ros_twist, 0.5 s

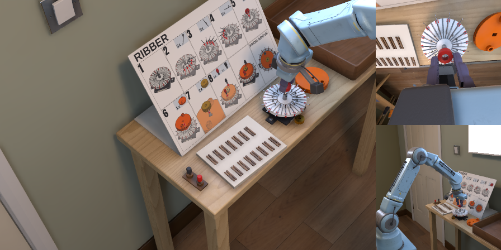R 590 9 864, 14 1 -99, 12 -99 0, 27. Camera 4 796 1887, 51 -40 -77, -69 -72 -8

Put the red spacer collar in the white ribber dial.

twist: {linear: {x: 0.000, y: -0.001, z: -0.045}, angular: {x: 0.00, y: 0.00, z: 0.00}}
gripper: {position: 0.025}
